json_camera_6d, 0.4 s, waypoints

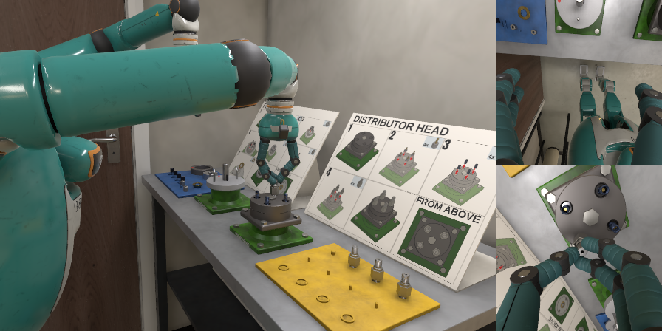R 65 27 850, -3 97 24, -99 0 -11, 0, tips 0 -8 145, 12 11 146, -12 1 143. L -156 -146 933, -2 97 24, 49 22 -85, 126, tips 0 75 145, 12 -74 147, -12 -74 147. Base. Camera 355, 2 -97 -23
{"right": {"position": [0.065, 0.027, 0.850], "rotation": [0.106, 0.246, -0.964, -0.994, 0.000, -0.110], "gripper": 0.000, "thumb": [0.000, -0.008, 0.145], "index": [0.012, 0.011, 0.146], "middle": [-0.012, 0.001, 0.143]}, "left": {"position": [-0.156, -0.146, 0.933], "rotation": [0.873, -0.096, 0.478, 0.487, 0.218, -0.846], "gripper": 0.126, "thumb": [0.000, 0.075, 0.145], "index": [0.012, -0.074, 0.147], "middle": [-0.012, -0.074, 0.147]}, "base": [0.000, 0.000, 0.000]}

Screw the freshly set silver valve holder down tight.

{"right": {"position": [0.068, 0.027, 0.848], "rotation": [-0.752, 0.144, -0.644, -0.659, -0.201, 0.725], "gripper": 0.000, "thumb": [0.000, 0.003, 0.139], "index": [0.012, -0.001, 0.141], "middle": [-0.012, -0.002, 0.142]}, "left": {"position": [-0.156, -0.146, 0.934], "rotation": [0.873, -0.096, 0.478, 0.487, 0.218, -0.846], "gripper": 0.126, "thumb": [0.000, 0.075, 0.145], "index": [0.012, -0.074, 0.147], "middle": [-0.012, -0.074, 0.147]}, "base": [0.000, 0.000, 0.000]}
